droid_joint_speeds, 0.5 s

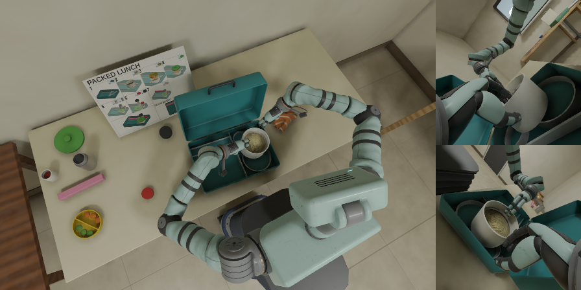R joints 67 65 -48 107 128 -79 -18, 483 -151 887, 0 0 -100, 0 100 0, 24, tips 13 21 105, 17 58 106, 3 58 105. L joints 47 43 -38 115 102 -55 -17, 434 -6 868, 4 -49 -87, -7 87 -49, 25, tips 12 -20 105, 18 -58 105, 4 -58 106. Torso joints 172. Base. Camera 227 273 1823, 27 -18 -95, -44 -89 5

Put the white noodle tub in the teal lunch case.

[0.00, 0.00, 0.00, 0.00, 0.00, 0.00, 0.00, 0.70, 0.000, 0.000, 0.000, 0.000, 0.000, 0.000, 0.000, 0.000, 0.000, 0.00, 0.00, 0.00, 0.00, 0.00, 0.00, 0.00, 0.84, 0.000, -0.012, 0.000, 0.000, 0.010, 0.000, 0.001, 0.013, 0.000, 0.000, 0.000, 0.000, 0.000]
